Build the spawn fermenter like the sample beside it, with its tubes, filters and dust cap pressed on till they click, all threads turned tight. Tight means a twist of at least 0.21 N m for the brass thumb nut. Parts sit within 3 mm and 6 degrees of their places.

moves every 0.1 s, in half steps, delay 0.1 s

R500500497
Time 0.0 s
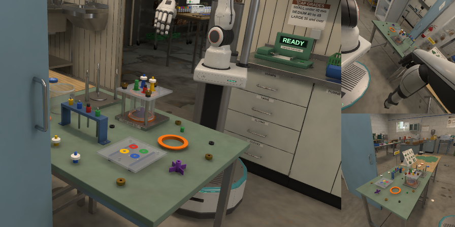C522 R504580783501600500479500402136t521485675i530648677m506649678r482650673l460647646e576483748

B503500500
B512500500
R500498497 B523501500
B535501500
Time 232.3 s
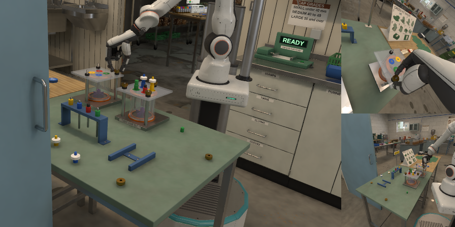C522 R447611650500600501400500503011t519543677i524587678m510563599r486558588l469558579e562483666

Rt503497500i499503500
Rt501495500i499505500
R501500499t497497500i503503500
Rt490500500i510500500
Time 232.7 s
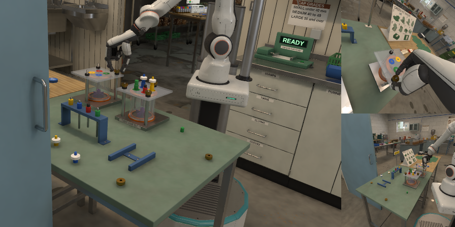C522 R447611650500600501400500503017t520539677i523591678m510563599r486558588l469558579e562483666

Rt484506500i516495500
Rt483509500i515492500
Rt490509499i508491499
Rt500509499i501491499
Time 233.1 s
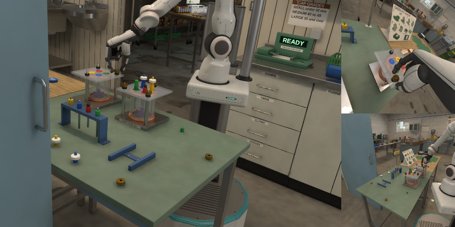C522 R447611650500600501400500503006t501546677i541584678m510563599r486558588l469558579e562483666

Rt507510499i496491498
Rt508509499i495491498
Rt507505500i495495499
Rt508504500i495496499
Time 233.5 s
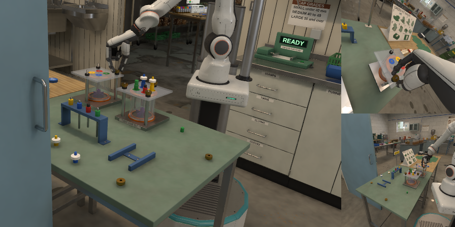C522 R447611650500600501400500503000t505551676i538579678m510563599r486558588l469558579e562483666

Rt509503500i494497498
Rt511503499i494497498
Rt512503498i493496497
Rt513504498i493495497
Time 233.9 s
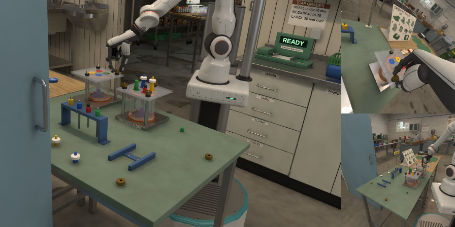C522 R447611650500600501400500503006t510546677i532584679m510563599r486558588l469558579e562483666

Rt513506498i493494497
Rt510507498i494493498
Rt508508498
Rt503498500i498502500
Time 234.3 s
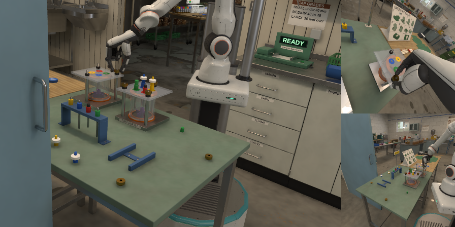C522 R447611650500600501400500503010t520543677i523587679m510563599r486558588l469558579e562483666

Rt501495500i499505500
Rt499495500i501505500
Rt493498500i507502500
Rt486503500i514497500
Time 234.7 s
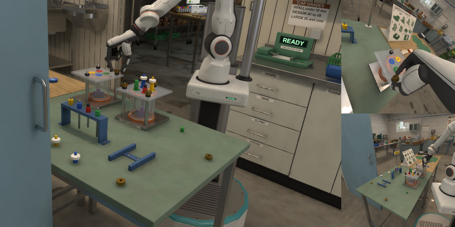C522 R447611650500600501400500503018t519539677i525592679m510563599r486558588l469558579e562483666

Rt482508500i516492500
Rt487510500i511491500
Rt496509499i503492499
Rt504510499i497491498
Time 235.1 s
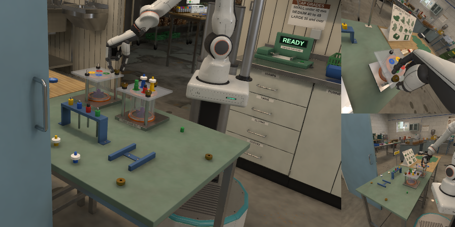C522 R447611650500600501400500503005t501547677i541583679m510563599r486558588l469558579e562483666

Rt508509499i495491498
Rt508505500i496494499
Rt508504500i496495498
Rt509503500i495496498
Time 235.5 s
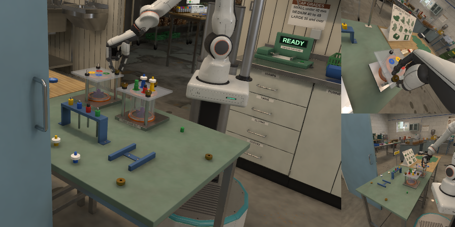C522 R447611650500600501400500503000t505550677i538580679m510563599r486558588l469558579e562483666

Rt510503499i494496498
Rt511503499i493496498
Rt512504498i493496497
Rt512505498i492495497
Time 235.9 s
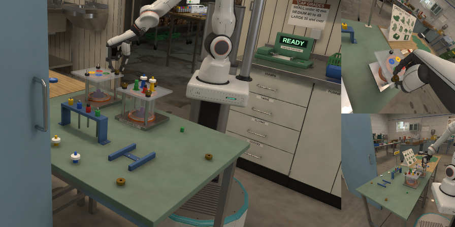C522 R447611650500600501400500503007t512546677i531585679m510563599r486558588l469558579e562483666

Rt511506498i493494498
Rt509507498i495493498
Rt504499500i497501500
Rt502496500i499504500
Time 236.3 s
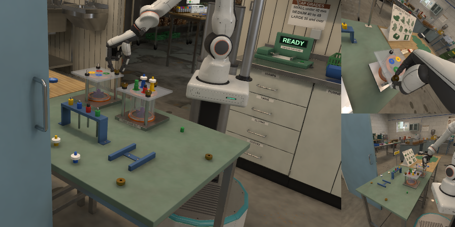C522 R447611650500600501400500503011t520543677i522587679m510563599r486558588l469558579e562483666

Rt501495500i500505500
Rt496497500i505503500
Rt489501500i512499500
Rt483506500i516494500
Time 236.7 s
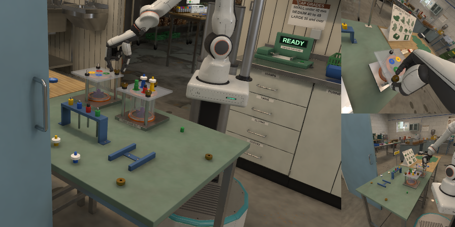C522 R447611650500600501400500503017t518539677i525592679m510563599r486558588l469558579e562483666

Rt484509500i514491500
Rt493509499i507492499
Rt501510499i499491498
Rt507510499i495491498
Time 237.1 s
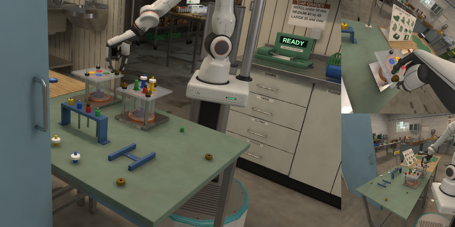C522 R447611650500600501400500503001t502550676i541581678m510563599r486558588l469558579e562483666

Rt508506500i495493499
Rt508504500i496495499
Rt508504500i495496498
Rt509503499i494497498
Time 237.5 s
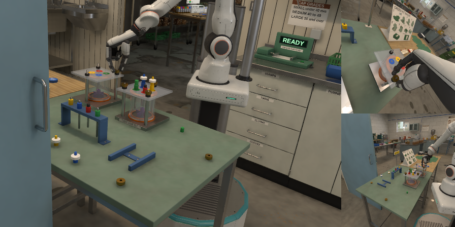C522 R447611650500600501400500503001t506550677i537580678m510563599r486558588l469558579e562483666

Rt511503499i494497498
Rt511504498i493496497
Rt512505498i493495497
Rt512506498i493494498
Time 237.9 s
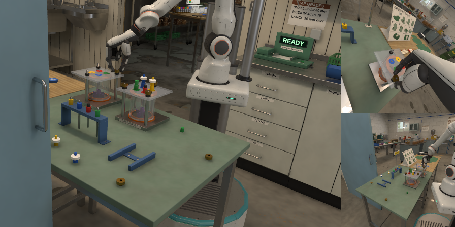C522 R447611650500600501400500503007t512545677i530585678m510563599r486558588l469558579e562483666

Rt510507498i494493498
Rt506499500i496501500
Rt503497500i498503500
Rt502495500i500505500
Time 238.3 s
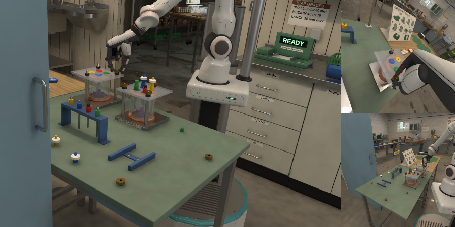C522 R447611650500600501400500503013t521542677i522588679m510563599r486558588l469558579e562483666

Rt498496500i502504500
Rt491499500i509501500
Rt485505500i515496500
Rt483509500i516492500
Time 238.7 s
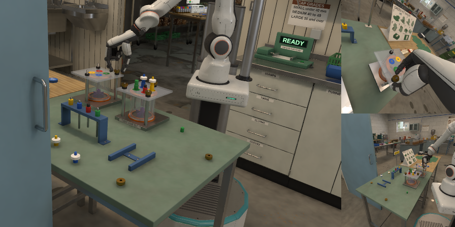C522 R447611650500600501400500503016t512540677i532590679m510563599r486558588l469558579e562483666

Rt489510500i510491500
Rt498509499i502491499
Rt506509499i496491498
Rt508509499i494491498
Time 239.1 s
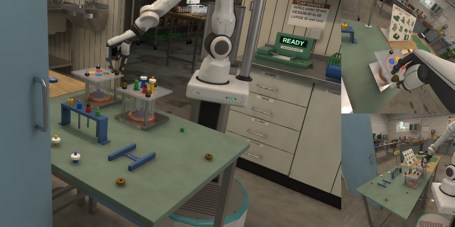C522 R447611650500600501400500503000t503551676i540579678m510563599r486558588l469558579e562483666

Rt508505500i496495499
Rt508504500i496496498
Rt509503500i495496498
Rt511503499i494497498
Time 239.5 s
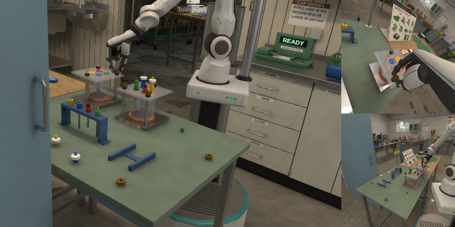C522 R447611650500600501400500503001t505550677i537581678m510563599r486558588l469558579e562483666

Rt512503499i493497498
Rt513503498i492496497
Rt514505498i492495497
Rt512506498i493494498
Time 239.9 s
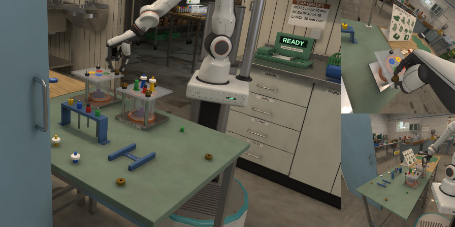C522 R447611650500600501400500503008t513545676i529586678m510563599r486558588l469558579e562483666

Rt510508498
Rt505506498i498494498
Rt503500499i499500499
Rt503495500i500505500
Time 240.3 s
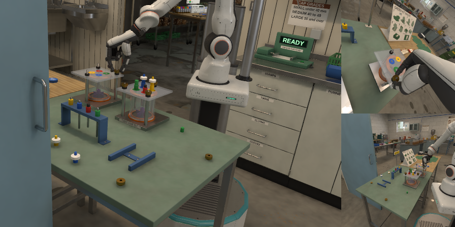C522 R447611650500600501400500503011t519543676i522587678m510563599r486558588l469558579e562483666

Ri500505500
hold
hold
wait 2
Rm500499502r500500501
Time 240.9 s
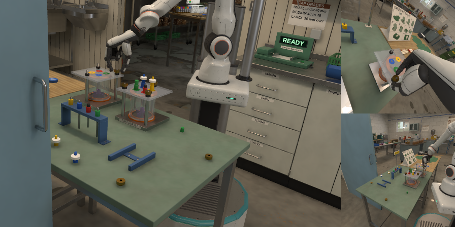C522 R447611650500600501400500503018t522539676i522592678m510563600r486558588l469558579e562483666

Rt500501500i499502500m499500503r500498504l500499502
Rm499500503r500498505
Rt499500500m499500503r500500503l500500502
Rr500500502l500500502
R501498499t500499500m500500502
R501496499m500499502r500500501l501499501
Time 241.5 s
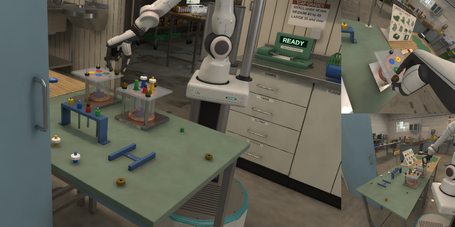C522 R447611650500600501400500503018t521539676i522594678m509562603r486557593l469558582e562483666

Rl501499501
Rm500500501
R500498500l500499501
hold
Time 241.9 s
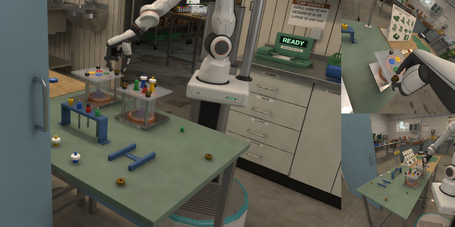C522 R447610650500600501400500503018t521539676i522594678m509562605r486557594l470556584e562483666

hold
R500476500t500498500i500502500
R500450500
R501428499
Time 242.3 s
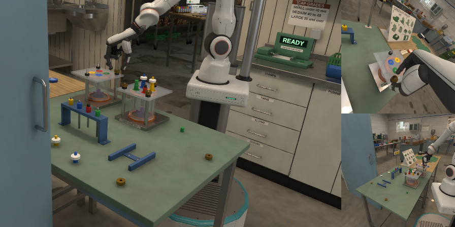C522 R447605650500600501400500503020t521537676i522596678m509562606r486557594l469556584e566483667

R501418499
R503404497
R506398492
R521406475
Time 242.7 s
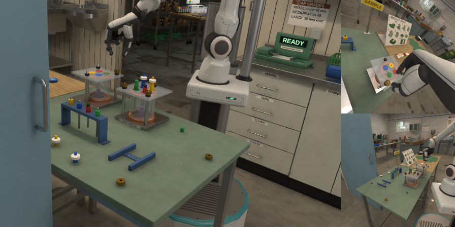C522 R447585649499600501400499503021t521537676i522596678m509562606r486557594l469556584e577484669

R537426455500498497500
R552466436
R563506423500496497500
R569532421500496497500
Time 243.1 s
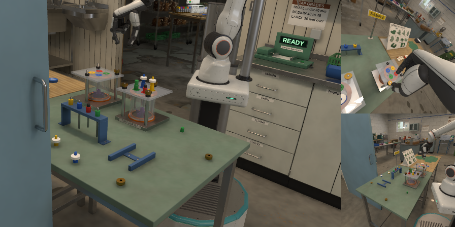C522 R458577637500600501400500502021t521537676i522596678m509562606r486557594l469556584e586486674

R567536422499496499500
R567540422499496499500
R567540419499496499500
R567540419500496497500
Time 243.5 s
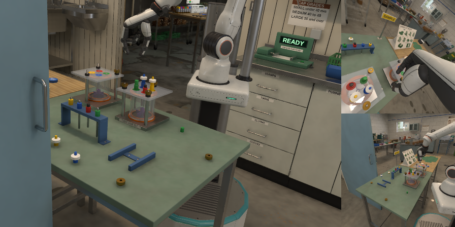C522 R472584620499600502400499500021t521537676i522596678m509562606r486557594l469556584e586487681

R566540421499496496500
R567542422497496497500
R567540422497496497500
R569542421497496497500
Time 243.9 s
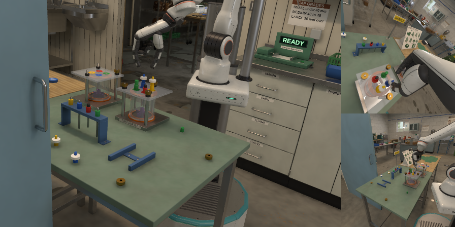C522 R487592604499600502400499497021t521537676i522596678m509562606r486557594l469556584e578485683

R567540422499496499500
R567540422500496497500
R566540421499494496500
R567542419
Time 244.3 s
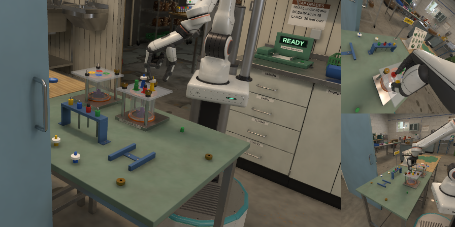C522 R501601587499600502400499494021t521537676i522596678m509562606r486557594l469556584e569483674

R567540422497496497500
R567540422
R567538422499496499500
R567538422499496499500
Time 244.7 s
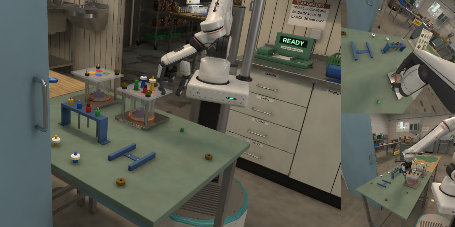C522 R516609570499600502400499492021t521537676i522596678m509562606r486557594l469556584e564483658

R566538424497496497500
R566538424497494497500
R566540421
R566540421499496499500
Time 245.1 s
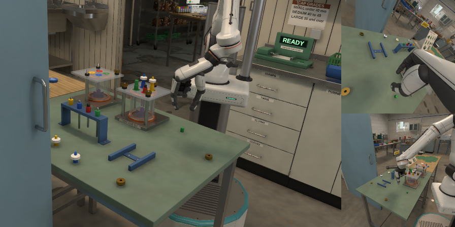C522 R530617553499600502401499490021t521537676i522596678m509562606r486557594l469556584e565487641

R567538422
R566538424497496497500
R564540425497494497500
R560552432
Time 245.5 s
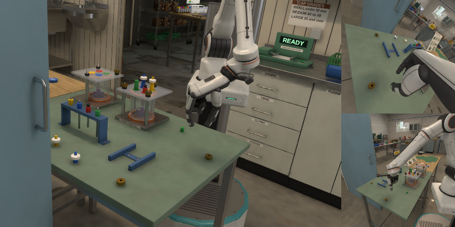C522 R544626536499600502401500487021t521537676i522596678m509562606r486557594l469556584e570494623

R549566444
R530572467499498499500
R510568488
R501540499
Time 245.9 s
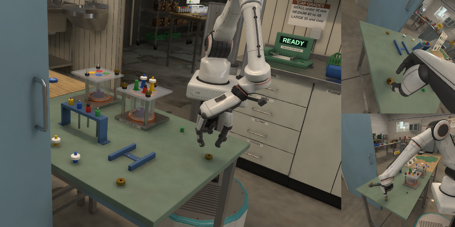C522 R551641528500600503401500486021t521537676i522596678m509562606r486557594l469556584e574504610

R499512501
hold
hold
hold
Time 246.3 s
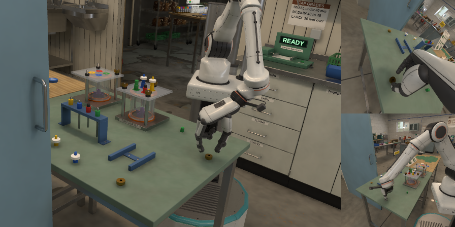C522 R551642528500600502401500486021t521537676i522596678m509562606r486557594l469556584e574504610

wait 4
R498498504
hold
R497498503
hold
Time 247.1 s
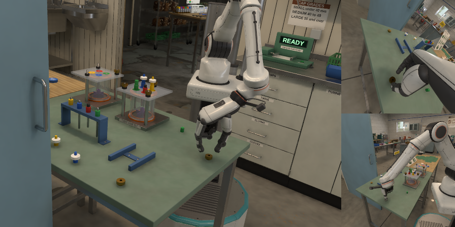C522 R551642528500600502401500486021t521537676i522596678m509562606r486557594l469556584e574504610

hold
hold
R500502503
R500506503
R500510503
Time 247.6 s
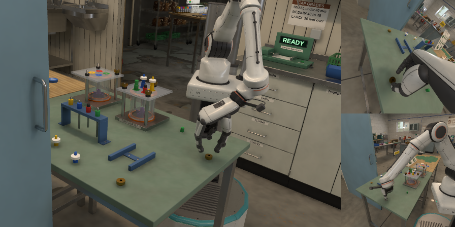C522 R551643528500600502401500486021t521537676i522596678m509562606r486557594l469556584e574505609

R500508503
R500508503
R500508503
R499510501
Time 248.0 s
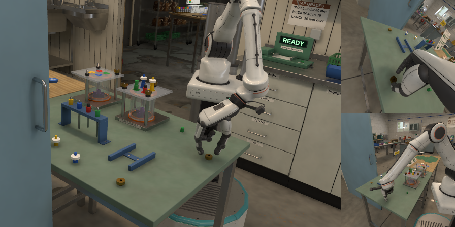C522 R551645529500600502401500486021t521537676i522596678m509562606r486557594l469556584e574506608

R499508501
R499508501
R500508503
R500508503
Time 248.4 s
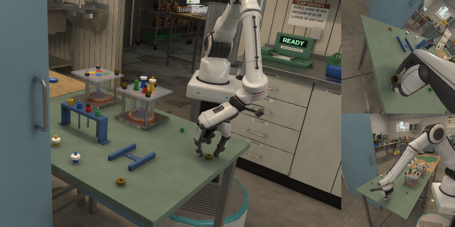C522 R551648528500600502401500486021t521537676i522596678m509562606r486557594l469556584e574507607

R500508503
hold
R499500501
R499498501i499500500
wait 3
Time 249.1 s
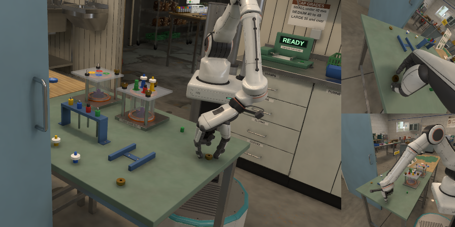C522 R551649528500600502401500486021t521537676i521596678m509562606r486557594l469556584e574507606

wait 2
Rt500504500i500495500
Rt500510500i501489500
Rt500511500i501489500
Rt500504500i500494500
Rt500500499i500497499l501500500
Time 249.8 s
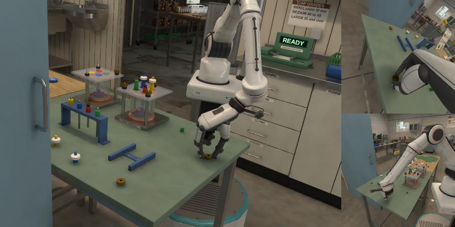C522 R551649528500600502401500486010t521544677i522589679m509562605r486557594l469556584e574507606

Rt501504498i501493497m500500498r500500497l501500498
Rt501509498i502490497m500499495r500500496l501501496
Rr500500496
Rt501510498m500500495r500500496l501501496
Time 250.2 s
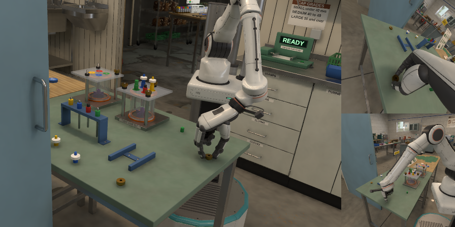C522 R551649528500600502401500486010t521543676i522586678m509562602r486557591l470556581e574507606

Rm500500495r500500496l501501497
Ri501491497r500500496l501501497
Rm500500496r500501496l500501497
Rm500500496r500501496l500500497
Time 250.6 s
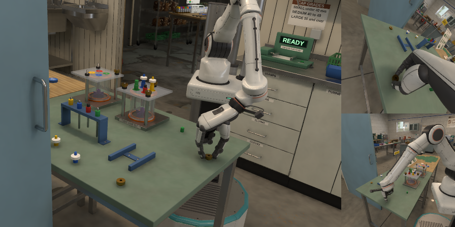C522 R551649528500600502401500486010t522543677i522587678m509562597r486557586l470558577e574507606

R500490503m500500496r500501496l500501497
R500472503m500500496r499501496l500501497
R499448501
R499426501m500501497r499502498
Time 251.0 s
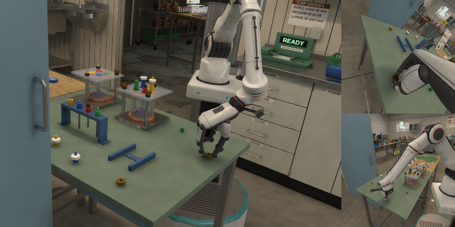C522 R551645529500600502401500486010t522543677i522587678m509562592r486558581l469559573e574504609

R497412503
R499400501
R497392503m500501499r500502499
R497390506
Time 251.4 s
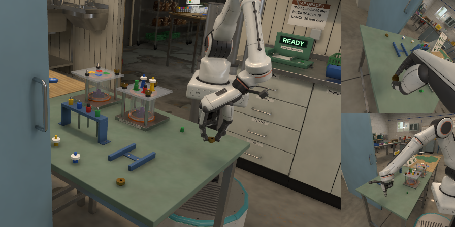C522 R551625528500600501401500486011t522543677i522587678m509563589r486560580l469559573e572496621

R487396515500498500500
R470406530
R454424550
R439450567
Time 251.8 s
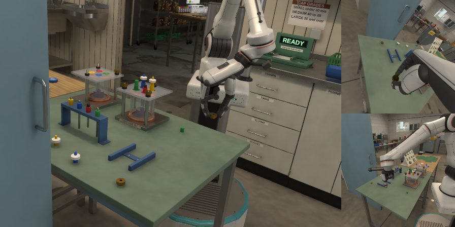C522 R548606531500600501401500485011t522543677i522587678m509564589r486561580l469559573e570491631

R430472575
R426484579
R426490582501498501500
R426492582
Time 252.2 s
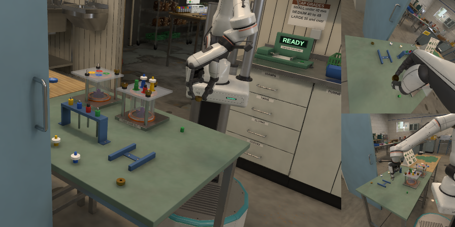C522 R532598549501600501401501484011t522543677i522587678m509564589r486561580l469559573e565484652

R427492580
R427492580501500501500
R427492580501498501500
R427490580
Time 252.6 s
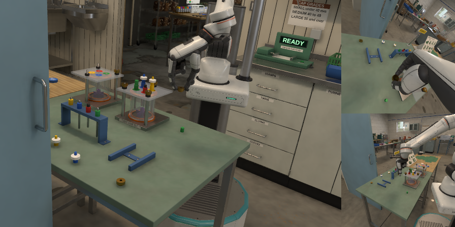C522 R516597566501600501401501483011t522543677i522587678m509564589r486561580l469559573e566483668

R424490580
R426492579
R426492579
R426490579501498504500
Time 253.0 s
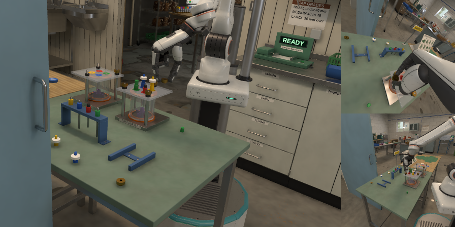C522 R500595583502600501402502482011t522543677i522587678m509564589r486561580l469559573e572484678

R426490579
R427492580
R426492579501500501500
R426490579
